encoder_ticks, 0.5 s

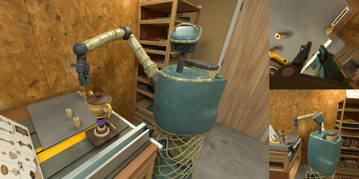R joints 153 33 33 103 -43 -73 79, 690 -231 1065, 0 0 -100, -68 -73 0, 26. Torso joints 474. Base. Camera 658 668 1401, -34 -84 -41, -93 36 4
3794,2422,2419,3225,1563,1216,2948,26,474,0,0,2048

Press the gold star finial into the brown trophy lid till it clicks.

3789,2450,2309,3229,1533,1281,3096,26,474,0,0,2048
